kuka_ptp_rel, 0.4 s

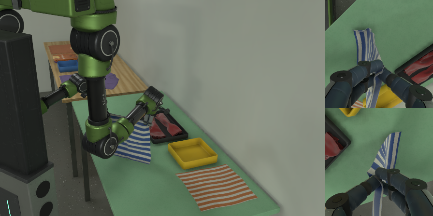R joints 3 -6 113 30 -60 161, 520 -156 225, 16 29 -94, -94 -25 -24, 0, tips 0 -5 146, 12 3 148, -12 3 147. L joints -17 -12 119 -14 -53 -147, 493 97 225, 26 -20 -94, 96 15 23, 0, tips 0 5 146, 12 -3 147, -12 -5 147. Torso joints 840. Base. Camera -763 -940 1014, 79 44 -43, 50 -87 3

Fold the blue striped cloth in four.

R: PTP_REL {A1 -1.21, A2 6.77, A3 -11.18, A4 -0.75, A5 2.54, A6 -0.36}
L: PTP_REL {A1 3.07, A2 6.66, A3 -10.10, A4 3.79, A5 1.51, A6 -3.27}
